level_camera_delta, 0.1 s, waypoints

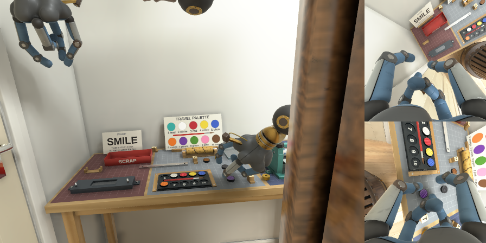R 150 361 637, -46 77 45, 70 0 71, 29, tips 0 -22 179, 50 0 179, 0 27 178, 26 0 113. L -358 -46 596, -10 92 37, 96 0 26, 30, tips 0 22 179, 50 0 179, 0 -27 179, 26 0 114. Camera 402, -1 25 97, 100 6 0

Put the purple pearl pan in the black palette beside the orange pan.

R508504502500500500499t500500500i500500500m500499500r500500500 L500500500500500500499t500500501i500500500m500500500r500500500
